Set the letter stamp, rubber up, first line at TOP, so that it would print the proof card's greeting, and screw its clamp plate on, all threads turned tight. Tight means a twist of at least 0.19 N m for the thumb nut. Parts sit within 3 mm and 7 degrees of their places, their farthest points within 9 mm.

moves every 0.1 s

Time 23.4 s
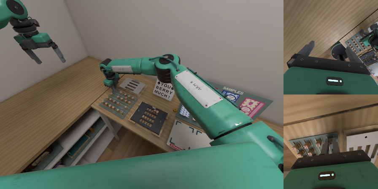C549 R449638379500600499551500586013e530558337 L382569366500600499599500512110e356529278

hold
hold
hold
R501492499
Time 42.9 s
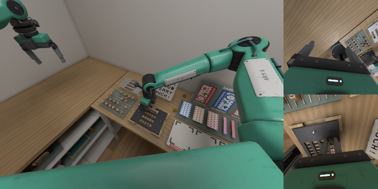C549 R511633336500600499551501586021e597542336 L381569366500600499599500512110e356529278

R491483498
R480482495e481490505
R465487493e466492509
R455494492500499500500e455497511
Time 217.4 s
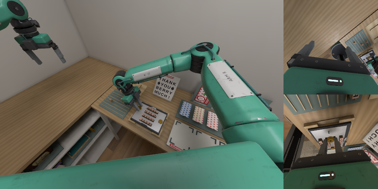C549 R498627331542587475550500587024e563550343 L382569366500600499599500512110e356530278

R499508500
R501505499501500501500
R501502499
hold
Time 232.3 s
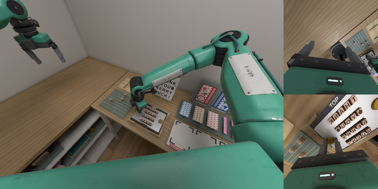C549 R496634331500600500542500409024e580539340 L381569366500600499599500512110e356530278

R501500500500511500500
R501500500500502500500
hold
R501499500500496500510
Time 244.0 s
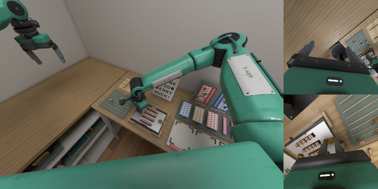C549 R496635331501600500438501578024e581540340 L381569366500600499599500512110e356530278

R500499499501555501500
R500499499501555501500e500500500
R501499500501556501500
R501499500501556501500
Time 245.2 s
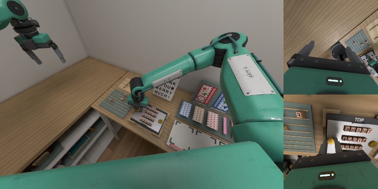C549 R496635331500600500593500464024e581540340 L381569366500600499599500512110e356530278

R501499500500556500500
R501499500500555501500
R501499500501552501500e499499500
R501499500501533500500
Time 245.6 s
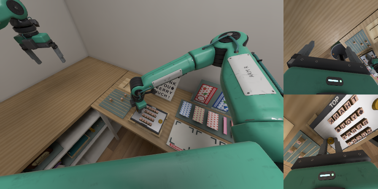C549 R496634331500600500542500409024e580540340 L381569366500600499599500512110e356530278

hold
hold
R501499500500500500490
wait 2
R501499500500478500510
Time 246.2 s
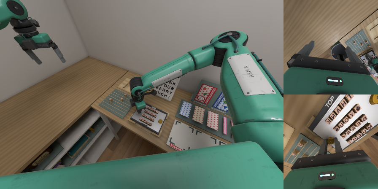C549 R496634331500600500542500409025e580539340 L381569366500600499599500512110e356530278

R501499500500456500508
R501500499500448500500e499500500
R502500498500448500500
R501499498500448500500
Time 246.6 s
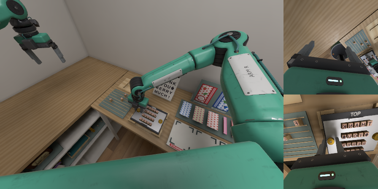C549 R496634331500600500593500464031e580539340 L381569366500600499599500512110e356530278

R501499499500448500500
R501499499500448500500e498499500
R501499499500448500500
R501499499501448500500
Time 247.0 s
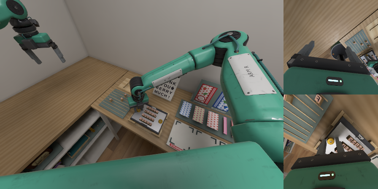C549 R496634331500600500592500540031e580539340 L381569366500600499599500512110e356530278

R501499500500448500500
R501499499500448500500e499499500
R501500499500448500500
R501500499500448500500
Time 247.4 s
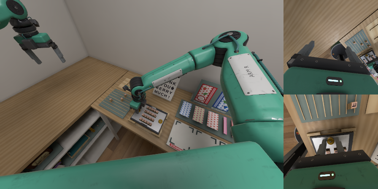C549 R496634331500600500536500593031e580539340 L381569366500600499599500512110e356530278

R501499499500448500500
R501499499500448500500e498499500
R501499499500448500500
R501499499500448500500
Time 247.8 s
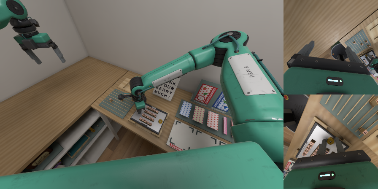C549 R496634331500600500460500592031e581539340 L381569366500600499599500512110e356530278

R501499499500448500500
R501500499500448500500e500501501
R501500499500448500500
R501499499500448499500
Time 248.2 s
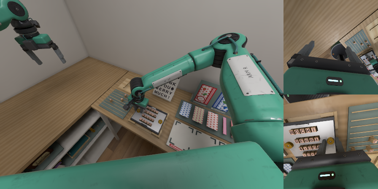C549 R496635331500600499407500537031e581541340 L381570366500600499599500512110e356530278

R501499499501448499500e499500500
R501499500500447500500
R501499499500451500500
R501499499500470500500e498498500
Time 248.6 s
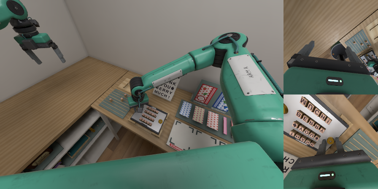C549 R496634331500600500406500466031e581540340 L381569366500600499599500512110e356530278

R502500499500489500500
hold
R501499499
R501499499500504500468
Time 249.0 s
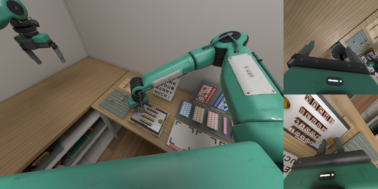C549 R496634331500600500408500462031e581539340 L381569366500600499599500512110e356530278

R501499499500521500500
R501499500500540500500
R501499499500549500500
R501499499501551500500
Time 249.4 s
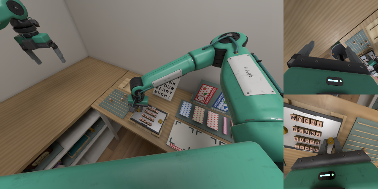C549 R496634331500600500402500520023e581540340 L381569366500600499599500512110e356530278

R501499499501550501500e499499500
R501499499500550501500
R501499499500550501500
R501499499500551501500e500501500
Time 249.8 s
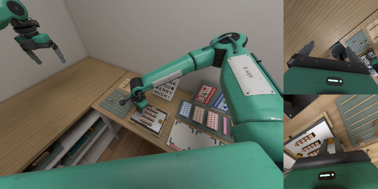C549 R496635331500600500435501576023e581540340 L381569366500600499599500512110e356530278

R501499500500551501500
R500499500501550500500
R501499500501550500500e498499500
R501499500501550501500
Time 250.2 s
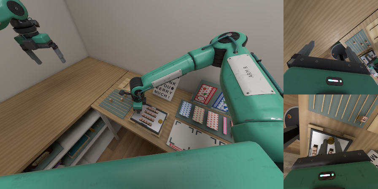C549 R496635331500600499514501599023e580540340 L381569366500600499599500512110e356530278

R501499500501550501500
R501499500501551501500
R501499500501551500500e497498500
R501499500501550500500
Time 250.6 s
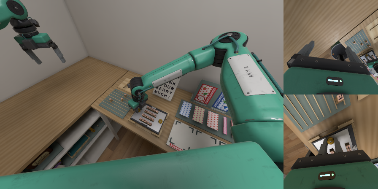C549 R496634331500600500578500563023e581540340 L381569366500600499599500512110e356530278

R501499500501551500500
R501499499500548500500
R501499499500531500500
R501499499500512500500
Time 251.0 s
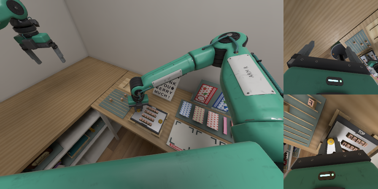C549 R496634331500600500599500515024e581540340 L381569366500600499599500512110e356530278

hold
hold
R501499499500515501500
R501499499500528501500e499499500
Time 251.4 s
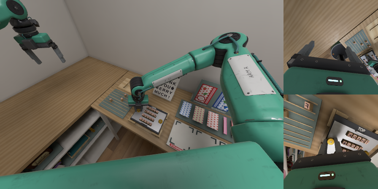C549 R496634332500600500600500504023e581540340 L381569366500600499599500512110e356530278

R501499499500521500500
hold
R501499499500503500500
hold
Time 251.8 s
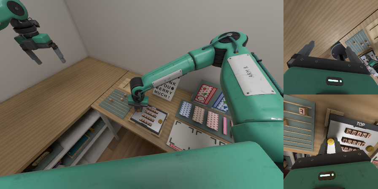C549 R496635332500600500599500487023e581540340 L381569366500600499599500512110e356530278

hold
R501499499500501500515
hold
hold
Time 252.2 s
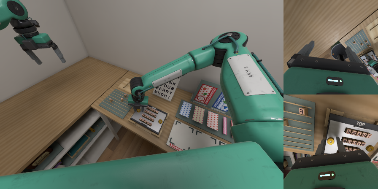C549 R496635331500600500599500486038e581540340 L381569366500600499599500512110e356530278

hold
hold
hold
R501494499
R501486499
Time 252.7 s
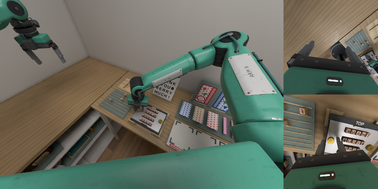C549 R496633331500600499599500486038e581539340 L381569366500600499599500512110e356530278

R501474499
R501463499
R501454498
R502450498
